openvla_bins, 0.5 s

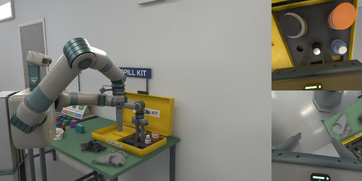R -88 185 1207, 1 99 16, -14 -15 98, 128. L 32 371 1726, 1 99 16, 74 10 -66, 35. Base. Camera 697, -1 -99 -16

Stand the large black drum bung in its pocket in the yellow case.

128 128 128 128 128 128 255 128 129 128 128 128 128 60 128 128 128
